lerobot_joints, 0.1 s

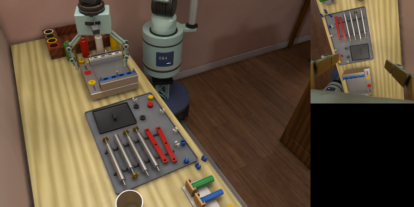R joints 26 32 78 0 70 -26, 787 -368 351, 0 0 -100, 0 -100 0, 176. Torso joints 34. Base. Camera 1700 -249 980, -73 8 -68, 11 99 0
{"j1.pos": 25.9, "j2.pos": 32.2, "j3.pos": 77.9, "j4.pos": -0.1, "j5.pos": 69.9, "j6.pos": -25.9, "grip.pos": 100, "t1.pos": 33.9, "forward.pos": 0.0, "left.pos": 0.0, "turn_left.pos": 0.0}

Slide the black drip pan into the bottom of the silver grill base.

{"j1.pos": 25.9, "j2.pos": 32.2, "j3.pos": 78.2, "j4.pos": 0.0, "j5.pos": 69.6, "j6.pos": -25.9, "grip.pos": 100, "t1.pos": 33.9, "forward.pos": -0.1, "left.pos": 0.0, "turn_left.pos": 0.0}
